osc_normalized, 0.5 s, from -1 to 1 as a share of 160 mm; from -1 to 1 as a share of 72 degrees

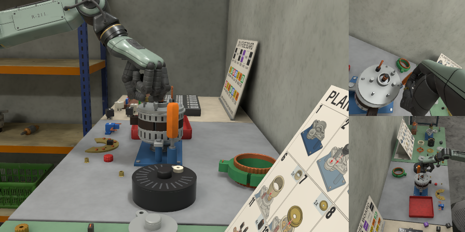R 546 -225 155, 3 -4 -100, 60 -80 5, 0, tips 22 41 129, 25 66 131, 8 54 77, -13 51 69. Base. Camera 238 -950 323, 45 86 -25, 89 -46 2

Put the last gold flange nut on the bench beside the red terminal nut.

[-0.361, -0.013, -0.546, 0.001, 0.001, 0.129, 1.00, 0.000, 0.000, 0.000, 0.000, 0.000, 0.000, 0.000, -0.002, 0.007, 0.000, 0.000, 0.000, 0.000, 0.000, 0.000]
